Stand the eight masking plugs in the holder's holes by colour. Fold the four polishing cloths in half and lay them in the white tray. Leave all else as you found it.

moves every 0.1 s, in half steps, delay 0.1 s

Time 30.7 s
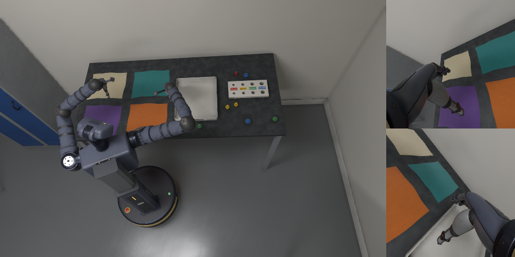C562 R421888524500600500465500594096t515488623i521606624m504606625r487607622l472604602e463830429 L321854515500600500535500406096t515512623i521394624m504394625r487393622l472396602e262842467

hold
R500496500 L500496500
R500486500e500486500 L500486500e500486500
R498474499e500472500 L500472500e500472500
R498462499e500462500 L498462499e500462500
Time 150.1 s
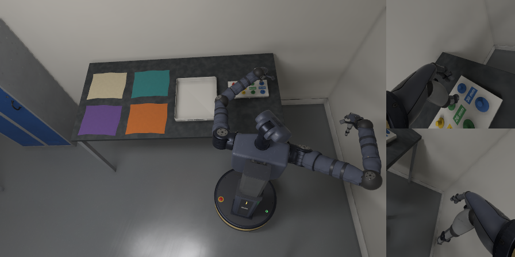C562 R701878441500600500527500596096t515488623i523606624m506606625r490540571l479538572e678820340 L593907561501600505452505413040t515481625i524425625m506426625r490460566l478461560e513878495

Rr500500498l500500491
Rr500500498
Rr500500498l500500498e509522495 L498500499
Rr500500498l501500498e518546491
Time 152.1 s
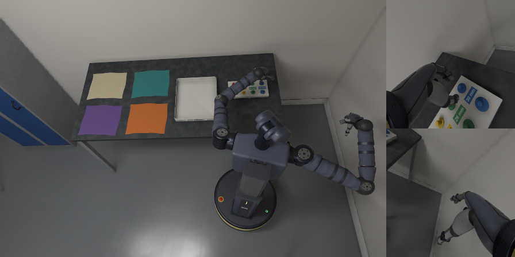C562 R700878441500600500527500596096t515489624i523603625m506604625r490540566l479539559e689858343 L592907560501600505452505413043t515482625i524424625m506424625r490460566l478461560e513877496

R467504537t500512501i501487500m500488500 L477482484500494500500
R452506551t500511500i501496500m500488500 L468476479497494500500i500494500
R444508558t500506500i500496500m500495500 L465474476494492501500
R443508557t500505500i500497500m500495500 L465474474496492502500
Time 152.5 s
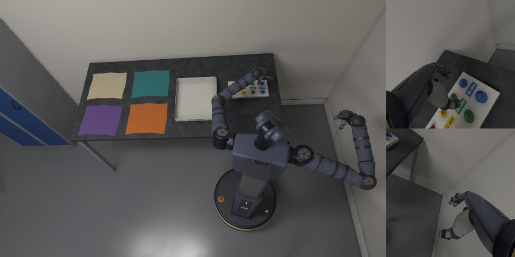C562 R689880453500600500527500596070t515504624i524589625m506589625r490540566l479539559e693855352 L585901555500600503457503410065t515493625i523413625m506413625r490460566l478461560e506877496

R443508554t500506500i500495500r500500499 L466474472497492500500
R440508551t500501500i500499500r500501500 L463476472497492500500
R438508550 L463482472497492500500
R439508548 L463488472494492501500
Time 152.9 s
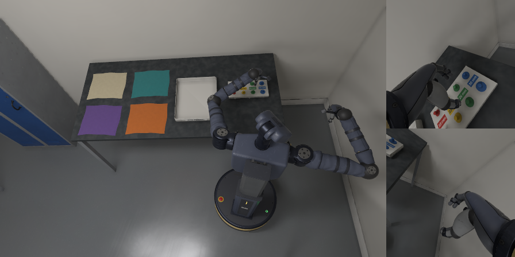C562 R676882464500600500527500596066t515507624i524587625m506587625r490541566l479539559e698853366 L577897549500600502463502407066t515494625i523413625m506413625r490460566l478461560e499877495

R439510546 L463494472
R439510543r500499500e508488569 L463498472497496500500
R438508540e505484569 L462500471
R437508539 L462500471500498500500
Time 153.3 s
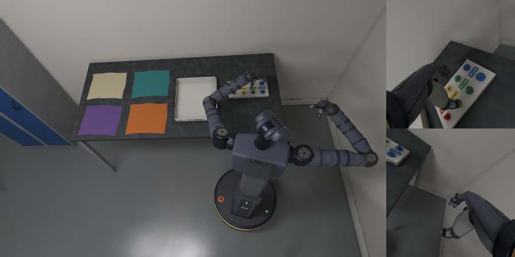C562 R663884474500600500527500596066t515506624i524587625m506587625r490540566l479539559e700850382 L569896542500600501465501406066t515494625i523413625m506413625r490460566l478461560e491878493

R437510536 L462500471
R436510533 L462498471499498502500
R436510530 L462500471499498502500
R436508527 L462500471500498500500
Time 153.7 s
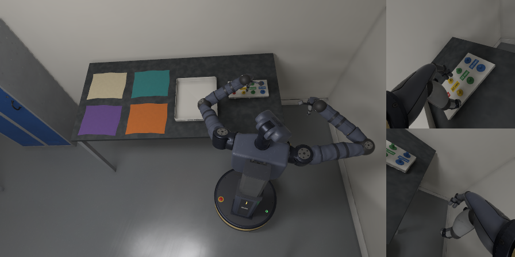C562 R650886480500600500527500596066t515506624i524587625m506587625r490540566l479539559e699849398 L562896537500600501467500406066t515494625i523413625m506413625r490460566l478461560e483879490

R436508527 L460500470
R434510526 L460500470497498500500e457496483
R433512522 L460500470e460492483
R432512519 L462500471500498500500
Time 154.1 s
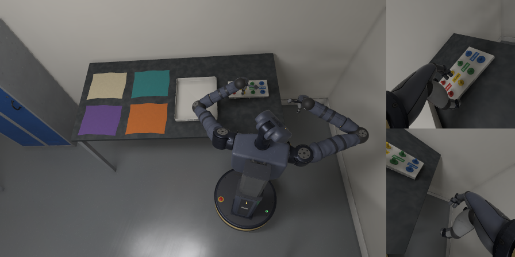C562 R636888486500600500527500596066t515506624i524587625m506587625r490540566l479539559e695848414 L553896530500600500468500405066t515494625i523413625m506413625r490460566l478461560e473879486

R429510520e470490571 L460500470500498500500
R428510518 L460500470
R426510517 L460500470499498502500
R426512514 L460500470
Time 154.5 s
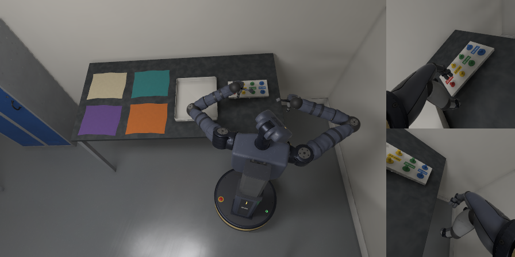C562 R620890490500600500527500596066t515506624i524587625m506587625r490540566l479539559e687847430 L544896524500600500470500405066t515494625i523413625m506413625r490460566l478461560e464878481

R426512511e448486566 L460498470500498500500
R423512509e446480562 L459500468
R421510508 L457500467500498500500
R421510505 L459500468
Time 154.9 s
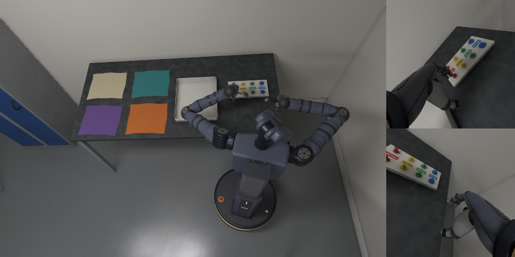C562 R603893492500600500527500596066t515506624i524587625m506587625r490540566l479539559e675844445 L535896517500600501471501404066t515494625i523413625m506413625r490460566l478461560e454876474

R422512503 L460498470498498499500
R422512500 L459500468497496500500
R430510500e440498541 L463500472
R449508499 L472500477
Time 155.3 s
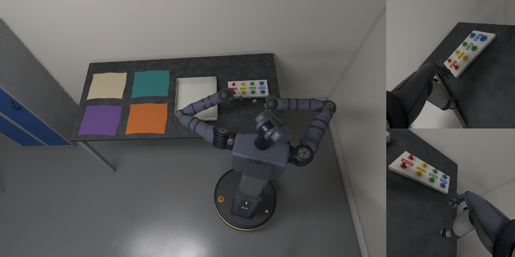C562 R587896492500600500527500596066t515506624i524587625m506587625r490540566l479539559e660845456 L527896510500600500473500404066t515494625i523413625m506413625r490460566l478461560e445872465

R470504499 L483500486500500500500
R488502498
hold
R502500501
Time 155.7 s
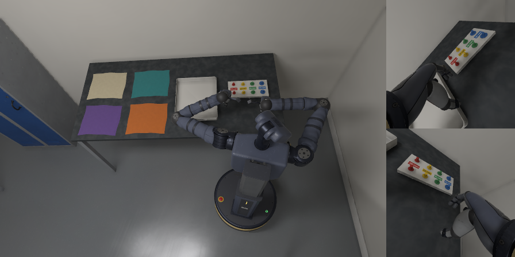C562 R583896492500600500527500596066t515506624i524587625m506587625r490540566l479539559e656845458 L525896508500600500473500404066t515494625i523413625m506413625r490460566l478461560e443870462

hold
R500496500 L500494500e502494501
R500484500e500482500 L500482500e500480500
R501468498e500466500 L500468500e498464499
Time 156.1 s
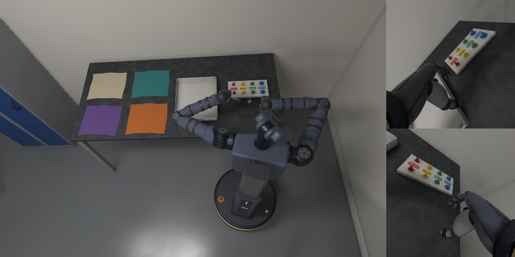C562 R583895492500600500527500596066t515506624i524587625m506587625r490540566l479539559e656843458 L524895509500600500473500404066t515494625i523413625m506413625r490460566l478461560e443868462

R501454498e500456500 L500456500e500456500
R501446498e500452500 L501446498e500452503
R500446500e500452500 L501446498e500452503
R500450500e500452500 L500452500e502454501
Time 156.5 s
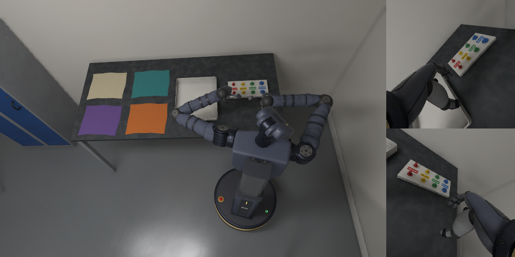C562 R583882492500600500527500596066t515506624i524587625m506587625r490540566l479539559e657833458 L525882508500600500473500404066t515494625i523413625m506413625r490460566l478461560e443858463

R500456500e500454500 L500456500e500456500
R500466500e499462502 L500466500e498458496
R500482500e499476502 L498482499e498472496
Le500490497
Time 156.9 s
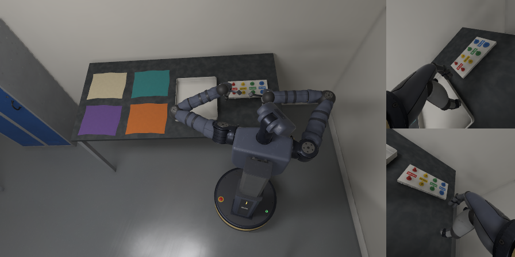C562 R583876492500600500527500596066t515506624i524587625m506587625r490540566l479539559e656825458 L524876508500600500473500404066t515494625i523413625m506413625r490460566l478461560e443850462

R500500500 L500500500
hold
hold
hold
hold
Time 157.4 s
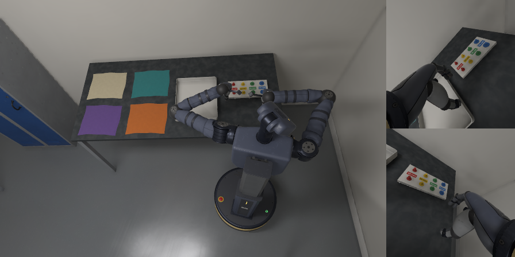C562 R583876492500600500527500596066t515506624i524587625m506587625r490540566l479539559e656825458 L524876508500600500473500404066t515494625i523413625m506413625r490460566l478461560e443850462

hold
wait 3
B500500502
B500500506
B500500513
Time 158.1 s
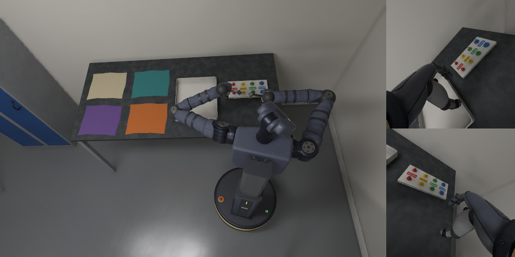C562 R582876492500600500526500597066t515506624i524587625m506587625r490540566l479539559e656825459 L523876508500600500474500403066t515494625i523413625m506413625r490460566l478461560e442850461

B500500519
B500500526
B500500532
R498500499 L498498499 B500500538
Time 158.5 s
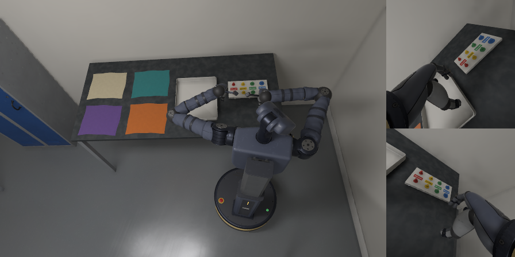C562 R572876494500600500518500598066t515506624i524587625m506587625r490540566l479539559e650825466 L513876505500600500482500402066t515494625i523413625m506413625r490460566l478461560e437850452

B500500543
L498500499 B500500548
B500500554
R497498500 B500500559
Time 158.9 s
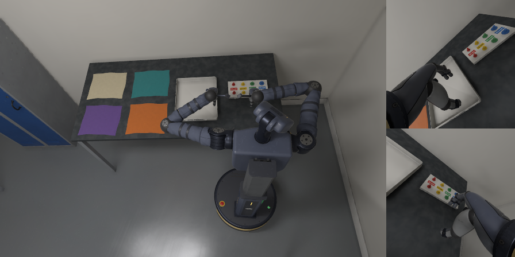C562 R555876495500600500503500600066t515506624i524587625m506587625r490540566l479539559e637825478 L495876496500600500497500400066t515494625i523413625m506413625r490460566l478461560e428850434

B500500563
B500500567
B500500571
L498498499 B500500574
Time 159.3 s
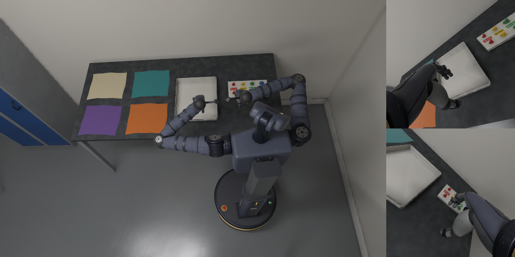C562 R535876492500600500485500599066t515506624i524587625m506587625r490540566l479539559e616825492 L475876483500600500515500401066t515494625i523413625m506413625r490460566l478461560e421850406

B500500577
B500500580
L501500498 B500500582
B500500583
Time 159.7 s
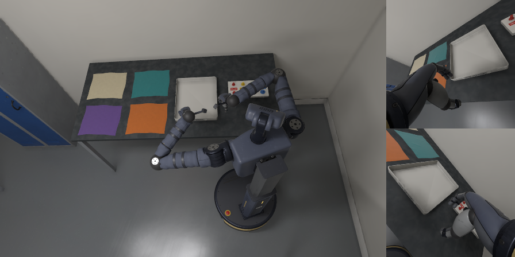C562 R510876483500600500461500592066t515506624i524587625m506587625r490540566l479539559e589825503 L454876459500600500539500408066t515494625i523413625m506413625r490460566l478461560e419849372

R501500498 B500500584
B500500585
B500500585
B500500584
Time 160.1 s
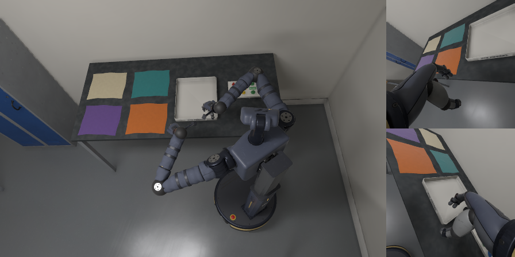C562 R486876467500600500439500579066t515506624i524587625m506587625r490540566l479539559e557825506 L438876430500600500561500421066t515494625i523413625m506413625r490460566l478461560e427849337

B500500583
B500500582
B500500580
B500500577
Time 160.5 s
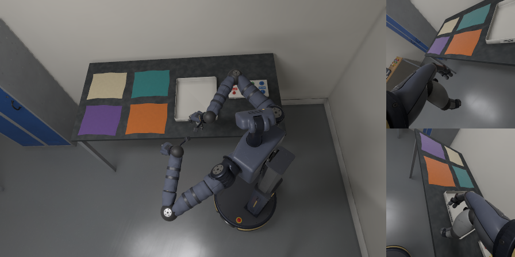C562 R468876447500600500421500562066t515506624i524587625m506587625r490540566l479539559e527825502 L431876399500600500579500438066t515494625i523413625m506413625r490460566l478461560e443849305

B500500574
B500500570
B500500566
B500500562
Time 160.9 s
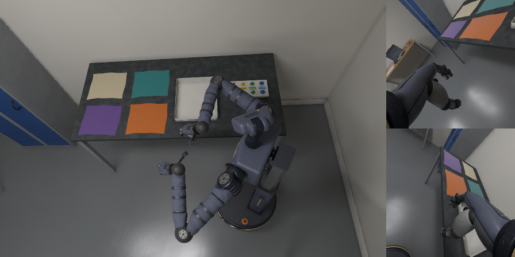C562 R456876425500600500410500543066t515506624i524587625m506587625r490540566l479539559e503825492 L431876371500600500590500457066t515494625i523413625m506413625r490460566l478461560e463849282

B500500558
B500500553
B500500547
L500500503 B500500541
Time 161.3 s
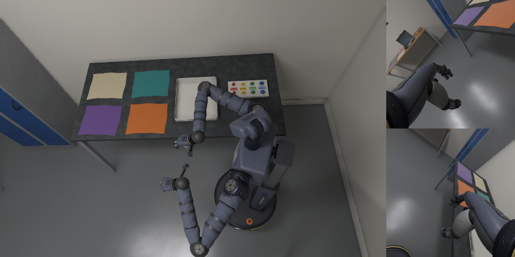C562 R451876408500600500404500528066t515506624i524587625m506587625r490540566l479539559e486825482 L434876350500600500596500472066t515494625i523413625m506413625r490460566l478461560e481849268

R500500503 B500500536
B500500530
B500500524
B500500518
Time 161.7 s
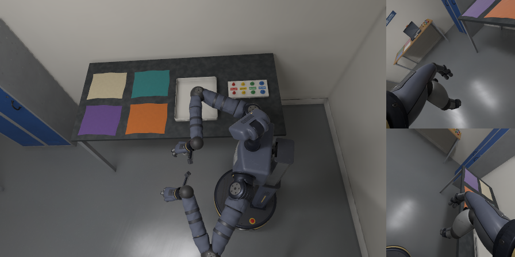C562 R449876398500600500402500519066t515506624i524587625m506587625r490540566l479539559e477825475 L438876339500600500598500481066t515494625i523413625m506413625r490460566l478461560e492850261

R500500503 L500498503 B500500511
hold
B503500500
L499500502 B509500500
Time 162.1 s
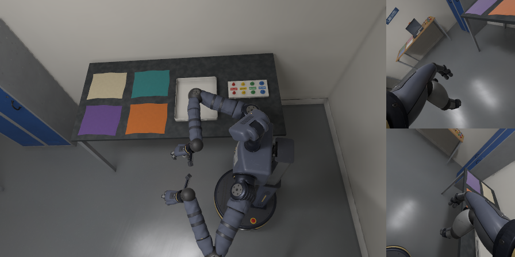C562 R449876396500600500401500517066t515506624i524587625m506587625r490540566l479539559e475825473 L439876336500600500599500483066t515494625i523413625m506413625r490460566l478461560e493850260

B516500500
B523500499
B530500499
B537500499
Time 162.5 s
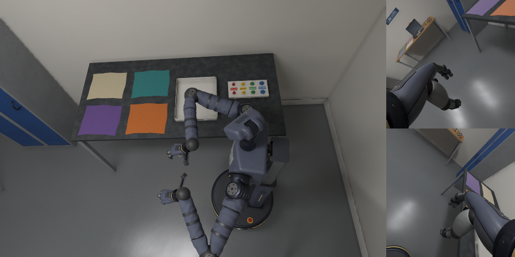C562 R439876398500600500401500517066t515506624i524587625m506587625r490540566l479539559e465825475 L429876338500600500599500483066t515494625i523413625m506413625r490460566l478461560e484850262

R499500502 B543500499
B548500498
B553500498
B557500499
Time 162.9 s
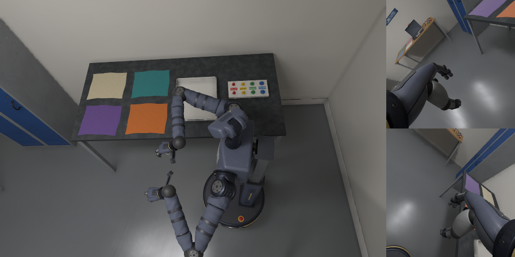C562 R419876402500600500401500517066t515506624i524587625m506587625r490540566l479539559e445825479 L409876342500600500599500483066t515494625i523413625m506413625r490460566l478461560e463850266

B561500499
B565500499
B568500498
B570500498
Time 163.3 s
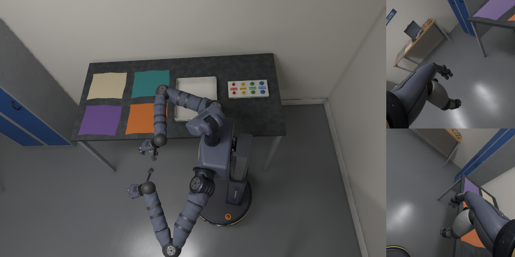C562 R391876407500600500402500518066t515506624i524587625m506587625r490540566l479539559e418825484 L381876347500600500598500483066t515494625i523413625m506413625r490460566l478461560e435850271

B571500498
B572500499
B572500499
B571500498
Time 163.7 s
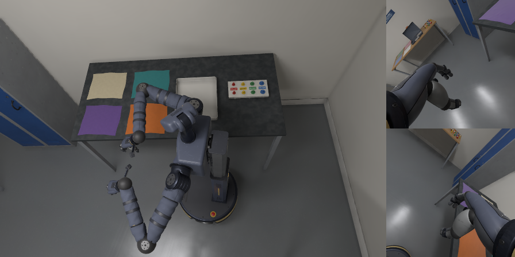C562 R356876414500600500402500518066t515506624i524587625m506587625r490540566l479539559e387825490 L346876354500600500598500482066t515494625i523413625m506413625r490460566l478461560e403850277

B569500498
B567500498
B564500499
B561500499
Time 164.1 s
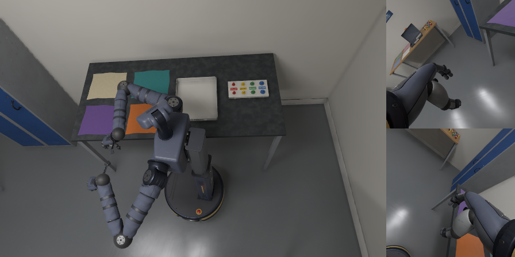C562 R331876419500600500402500518066t515506624i524587625m506587625r490540566l479539559e359825496 L320876360500600500598500482066t515494625i523413625m506413625r490460566l478461560e374850282

B557500499
B552500499
B546500499
B541500499
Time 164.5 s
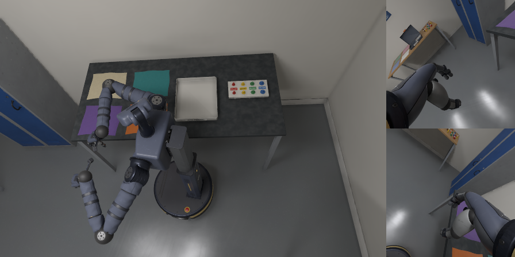C562 R308876424500600500402500519066t515506624i524587625m506587625r490540566l479539559e336825500 L297876364500600500598500481066t515494625i523413625m506413625r490460566l478461560e351850287

B535500499
B529500499
B522500500
B515500500
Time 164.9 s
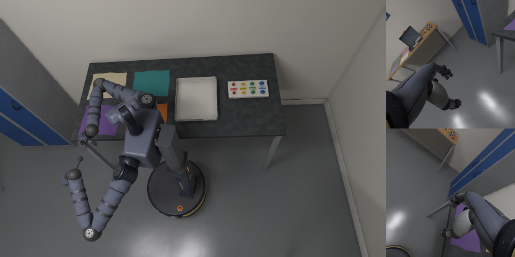C562 R295876426500600500402500519066t515506624i524587625m506587625r490540566l479539559e323825503 L284876367500600500598500481066t515494625i523413625m506413625r490460566l478461560e337850289

B508500500
hold
hold
hold
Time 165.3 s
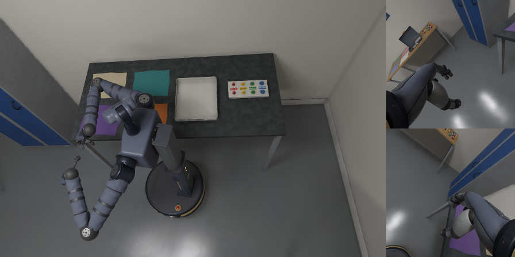C562 R294876427500600500402500519066t515506624i524587625m506587625r490540566l479539559e321825503 L282876367500600500598500481066t515494625i523413625m506413625r490460566l478461560e335850290

hold
hold
hold
hold
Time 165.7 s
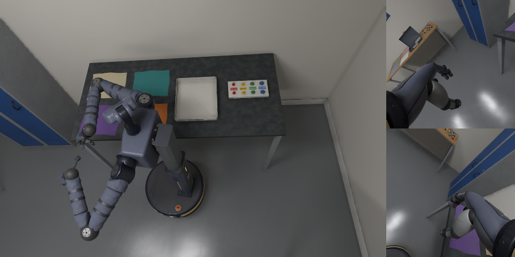C562 R294876427500600500402500519066t515506624i524587625m506587625r490540566l479539559e321825503 L282876367500600500598500481066t515494625i523413625m506413625r490460566l478461560e335850290

hold
B500500498
B500500493
B500500485
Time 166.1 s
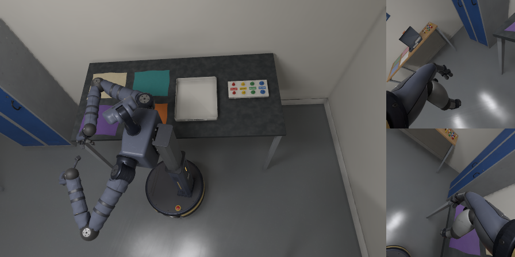C562 R294876427500600500402500520066t515506624i524587625m506587625r490540566l479539559e322825504 L282876368500600500598500480066t515494625i523413625m506413625r490460566l478461560e335850290

B499500477
B499500470
B499500464
R500500503 L500500503 B499500457
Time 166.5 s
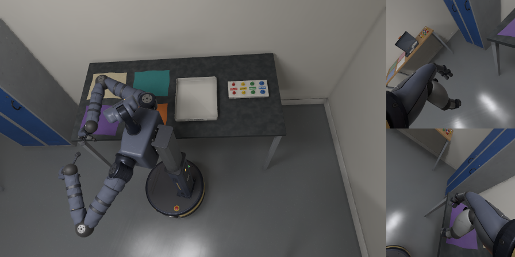C562 R296876438500600500404500530066t515506624i524587625m506587625r490540566l479539559e331825510 L279876381500600500596500470066t515494625i523413625m506413625r490460566l478461560e325850297

R500500503 B498500450
B498500444
B498500439
L502498501 B498500434
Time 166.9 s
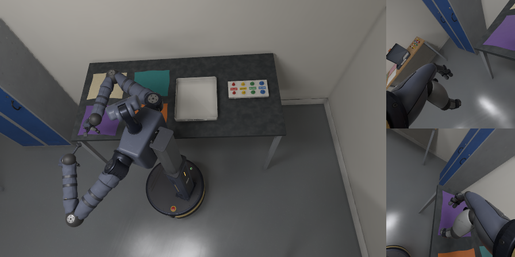C562 R302876454500600500410500544066t515506624i524587625m506587625r490540566l479539559e349825521 L276876400500600500590500456066t515494625i523413625m506413625r490460566l478461560e307850311

L500498503 B498500430
R502500501 B498500426
B497500423
B497500420
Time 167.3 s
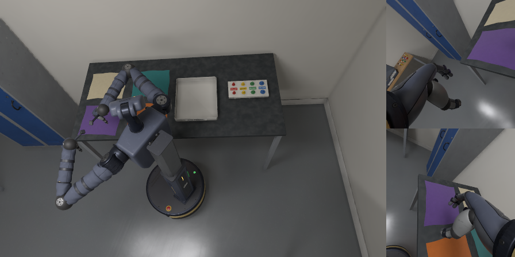C562 R315876476500600500422500562066t515506624i524587625m506587625r490540566l479539559e376825530 L277876428500600500578500438066t515494625i523413625m506413625r490460566l478461560e288850335

L503500500 B497500418
B498500417
B498500417
B497500417
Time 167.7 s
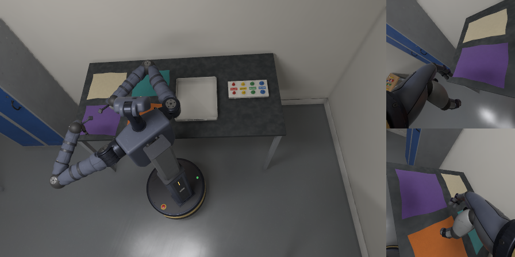C562 R335876495500600500440500580066t515506624i524587625m506587625r490540566l479539559e407825533 L286876459500600500560500420066t515494625i523413625m506413625r490460566l478461560e273850366

B497500417
B497500419
B498500422
B498500425
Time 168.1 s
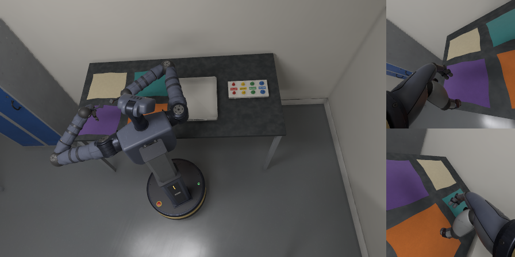C562 R361876510500600500464500593066t515506624i524587625m506587625r490540566l479539559e437825528 L305876489500600500536500407066t515494625i523413625m506413625r490460566l478461560e267850399

B498500429
B497500433
B498500438
L500498497 B498500443
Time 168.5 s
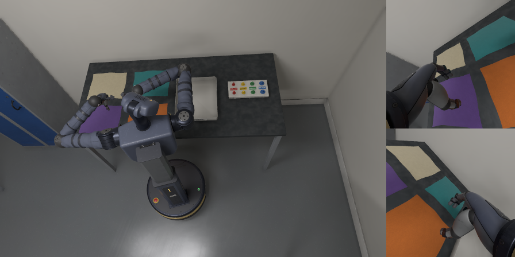C562 R380876516500600500481500598066t515506624i524587625m506587625r490540566l479539559e461825519 L321876505500600500519500402066t515494625i523413625m506413625r490460566l478461560e268850427

B498500449
R497500500 B498500456
L498500499 B499500463
B499500469
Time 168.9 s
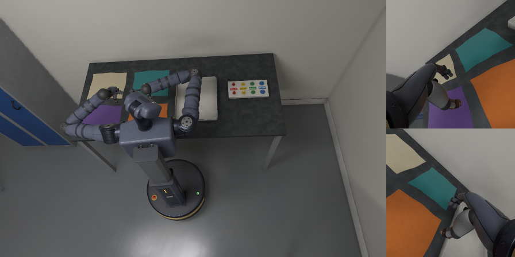C562 R395876518500600500495500600066t515506624i524587625m506587625r490540566l479539559e476825509 L335876515500600500505500400066t515494625i523413625m506413625r490460566l478461560e272850445

L498500499 B499500476
B500500484
R498500499 L497500497 B500500492
R497500500
